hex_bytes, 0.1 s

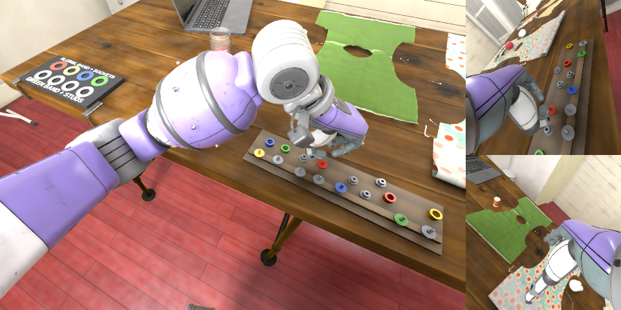R 421 44 239, 0 100 0, 20 0 98, 96, tips 15 -12 123, 21 106 124, 4 106 125, -13 107 122. L 175 328 226, 6 100 1, -99 6 -13, 1, tips 17 -35 107, 18 -59 108, 6 -43 74, -10 -40 66. Base. Head 11 55. Camera 355, 0 82 57, 100 0 0

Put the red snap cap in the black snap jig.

8008008008008008000008008008008008008008008008008008008007FD7FC805800800800FB0800800800800800800800800800800800800800800800800800
